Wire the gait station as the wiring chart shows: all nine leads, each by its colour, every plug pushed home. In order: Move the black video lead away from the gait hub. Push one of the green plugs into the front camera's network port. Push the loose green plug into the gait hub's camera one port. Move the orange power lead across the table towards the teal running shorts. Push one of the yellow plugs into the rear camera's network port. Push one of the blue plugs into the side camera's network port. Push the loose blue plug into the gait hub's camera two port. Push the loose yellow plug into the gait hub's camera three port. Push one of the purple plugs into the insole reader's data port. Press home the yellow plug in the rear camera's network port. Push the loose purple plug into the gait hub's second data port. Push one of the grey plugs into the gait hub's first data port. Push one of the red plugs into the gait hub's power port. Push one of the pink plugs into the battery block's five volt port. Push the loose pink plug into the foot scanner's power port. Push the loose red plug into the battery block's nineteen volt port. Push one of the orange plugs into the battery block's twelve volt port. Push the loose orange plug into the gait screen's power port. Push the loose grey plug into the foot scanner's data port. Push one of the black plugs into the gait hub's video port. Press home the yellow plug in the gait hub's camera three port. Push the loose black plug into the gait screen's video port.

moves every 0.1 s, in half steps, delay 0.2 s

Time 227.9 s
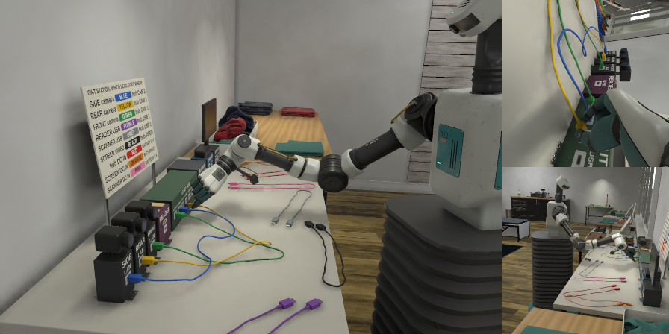C517 R461616542433574505486494401003t516534624i516559625m507545562r490543555l478542550e572590548

hold
hold
hold
R499496497
R496494495
R493494496
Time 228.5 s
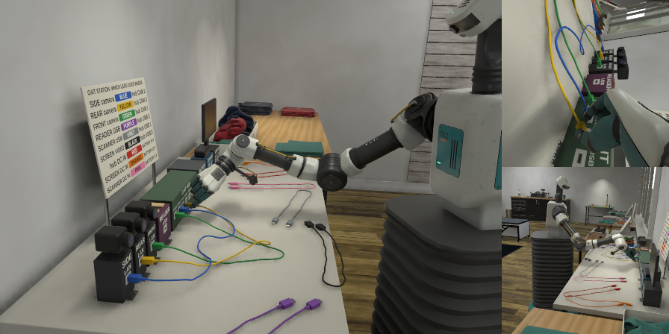C517 R460616542433574504486493401003t516534624i516559625m507545562r490543555l478542550e571589548

R491496500
hold
Rt501516495i502485495m500500501r500500501l501500501
Rt501519493i502482493
Rt501522492i503479492
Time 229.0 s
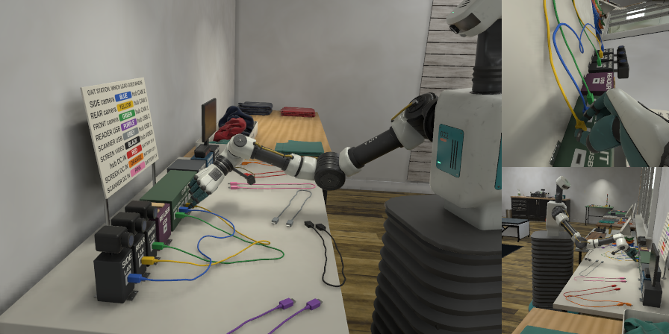C517 R459616542433574504486493401003t517534624i516558625m507545562r490543555l478542550e569588547

Rt502524490i505476490
R498494503t503532485i506469484
R498494508501498503500t504536481i508465480
R497494510501496503500
Ri508464479
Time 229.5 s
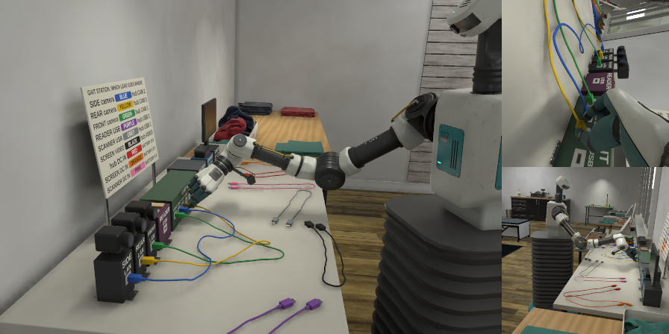C517 R459616542433574503487493401002t517535624i516558626m507545563r490543556l478542551e569588547

R494494506
R487496506500498500500
R482496508502496501500
R479496509502496501500
R482496508
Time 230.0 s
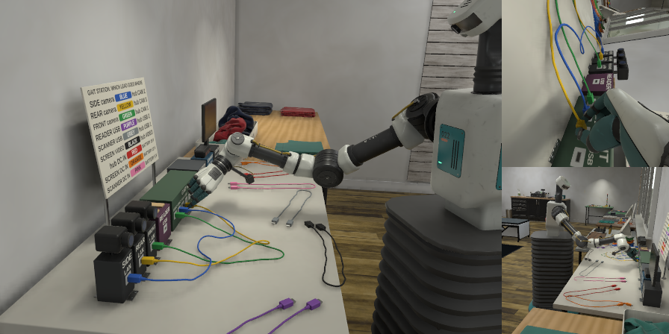C517 R458616543433574501491492401001t517536623i516559626m507545563r490543556l478542551e567586547

R479496509501500503500
R479498509501496503500
R482496511501492503500
R483496509501494503500
hold
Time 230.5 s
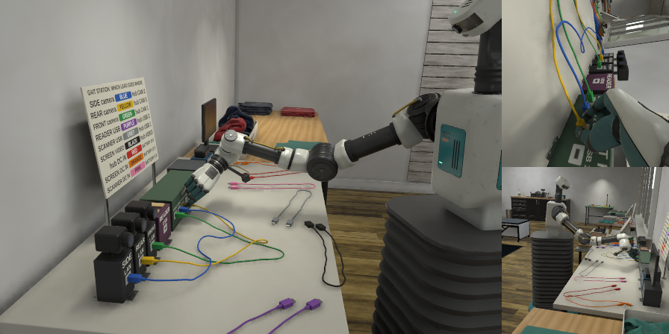C517 R456616544433574496497492400000t518538623i516561626m507545563r490543556l478542551e560578544

hold
R498496499
R510494494
R510494494
hold
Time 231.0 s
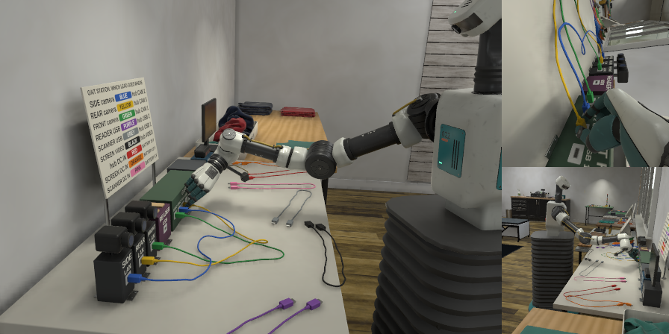C517 R456616544433574496498493400000t518538622i515561626m507545563r490543556l478542551e560578545

Rt502526488i507467484m500500499r500500499
Rt501519493i505475490l500500499
Rt500512496i503483494
R505494496t500505498i501495498l500501500
Rt500501499i500502500m500500501r500500501l500500501
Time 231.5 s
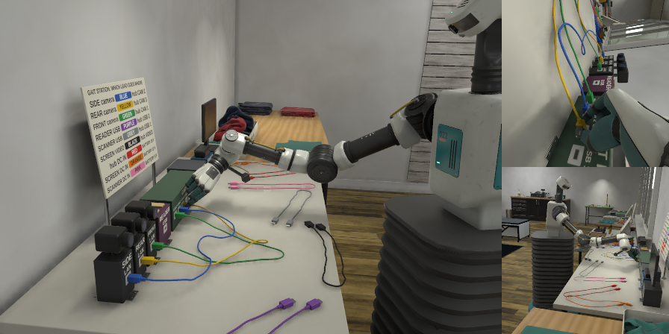C517 R456616543433574496497493400001t517536623i515560626m507545562r490543555l478542550e563582546

Rt500499499i499504500
R505492496t500497499i499505500
R505490496t499493500i499506499m500500502r500498504l501498503
R508488498t499492501i500504500m500499507r500499504l501497504
R517476498500500496500t498494502i500501500m500499505r500497504l500499504
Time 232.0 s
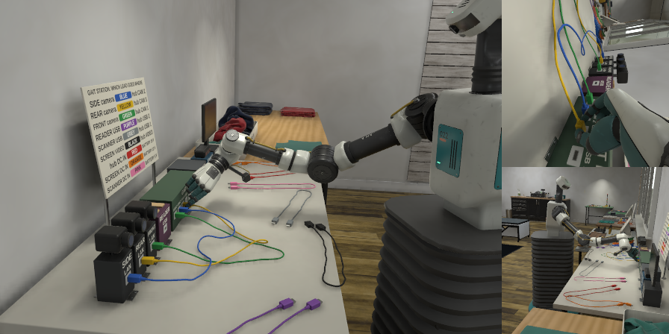C517 R457616543433574496497493400009t517532623i515566626m507545563r490543557l478542552e563582546

R531462499497502489500t499498501m499499508r500499505l500499502
R554452503492502477500r500499505l500500502
R575452506488502465500m499500505r500500504
R591466518485504457500l500500502
R601484528486508453500r500500501
